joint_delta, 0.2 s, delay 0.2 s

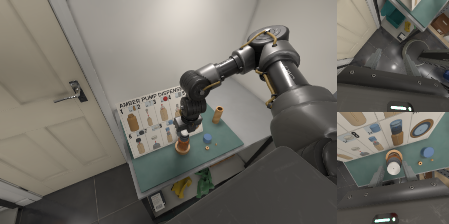R joints 97 44 -119 126 -67 -20 -4, 438 -297 168, 16 -2 -99, -12 -99 0, 50. L joints 122 67 -123 124 -53 13 -98, 456 327 316, 19 -42 -89, -92 -40 0, 62. Torso joints 839. Base. Head -29 47. Camera 120 -38 735, 60 -33 -73, -48 -88 0

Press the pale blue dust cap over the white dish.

R553529491538478514553507 L500499500502500499502500 B500500500
